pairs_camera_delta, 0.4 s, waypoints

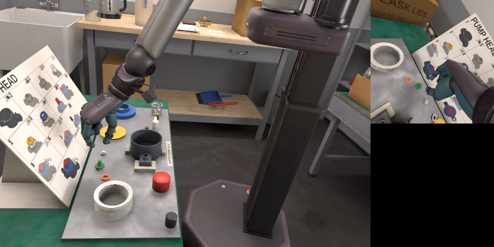R -228 48 699, -17 82 54, -80 21 -56, 10, tips 15 29 124, 15 65 125, 6 43 74, -10 40 66, -21 39 60. Camera 512, 12 -86 -49

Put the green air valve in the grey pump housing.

position x=-7 y=+55 z=+31 rotation rx=+0.1 ry=+0.1 rz=-0.1 grip=+1 thumb thumb_x=+0 thumb_y=+0 thumb_z=+0 index index_x=+0 index_y=+0 index_z=+0 middle middle_x=+0 middle_y=+0 middle_z=+0 little little_x=+0 little_y=+0 little_z=+0
